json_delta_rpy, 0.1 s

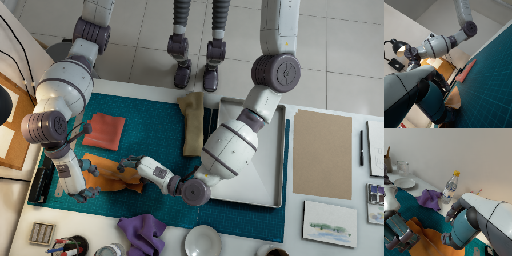R 866 -236 120, -3 20 -98, 99 17 0, 30, tips 21 33 153, 30 83 154, 6 83 154. L 815 -137 41, 12 -69 -71, 44 68 -58, 48, tips 22 -25 153, 30 -93 155, 5 -95 154. Base. Camera 924 79 1038, -29 -3 -96, -14 99 1

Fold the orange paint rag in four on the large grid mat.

{"right": {"grip": 0.26}, "left": {"position": {"x": 0.2, "y": 0.5, "z": -0.6}, "rotation": {"roll": 0.0, "pitch": -0.1, "yaw": 0.4}, "grip": 0.35, "thumb": {"thumb_x": 0.1, "thumb_y": -2.9, "thumb_z": -1.1}, "index": {"index_x": -0.1, "index_y": 2.3, "index_z": -1.0}, "middle": {"middle_x": 0.0, "middle_y": 2.5, "middle_z": -0.9}}}
